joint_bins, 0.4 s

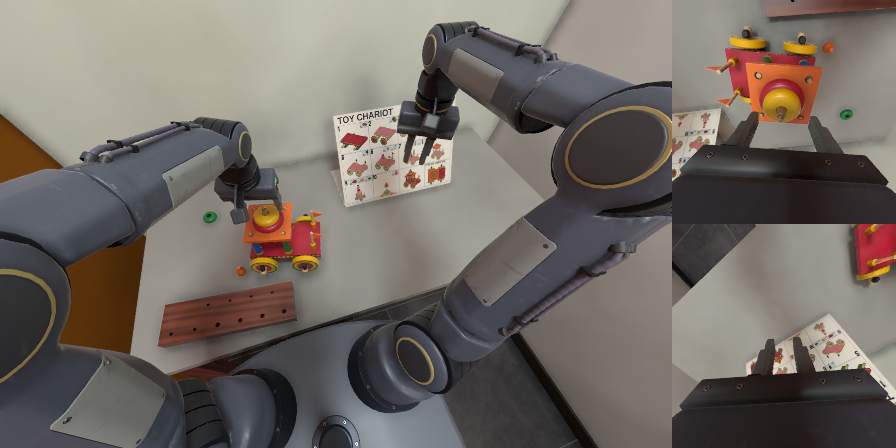R joints -11 10 -18 85 -17 83 24, 430 -334 272, 0 0 -100, 49 87 0, 26. L joints -65 28 -43 100 -2 54 12, 445 37 210, 23 -6 -97, 24 97 0, 72. Torso joints 487. Base. Camera 41 -22 669, 54 -17 -82, -29 -96 0

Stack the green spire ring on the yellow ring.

128 128 128 128 128 128 128 60 173 135 135 82 137 167 82 140 128 128 128 128
